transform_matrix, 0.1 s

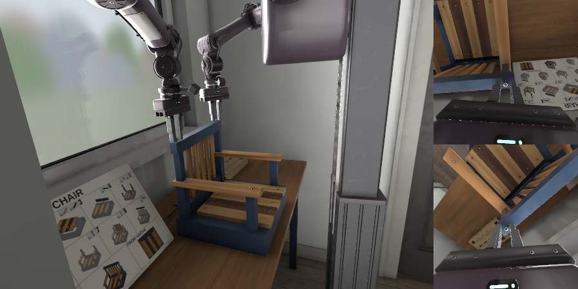R 369 -252 353, 0 1 -100, 73 68 0, 18. L 410 44 352, 0 0 -100, 30 95 0, 18. Base. Camera 57 740 546, 29 -91 -29, -96 -28 -7
right matrix: -0.679 0.734 -0.002 0.369 0.734 0.679 0.006 -0.252 0.006 0.003 -1.000 0.353; gripper: 0.018
left matrix: -0.953 0.304 0.000 0.410 0.304 0.953 0.001 0.044 0.000 0.001 -1.000 0.352; gripper: 0.018
base: 0.000 0.000 0.000

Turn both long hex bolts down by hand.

right matrix: -0.681 0.733 0.006 0.369 0.733 0.681 0.008 -0.252 0.002 0.009 -1.000 0.353; gripper: 0.000
left matrix: -0.953 0.304 0.000 0.411 0.304 0.953 0.002 0.044 0.000 0.001 -1.000 0.353; gripper: 0.001
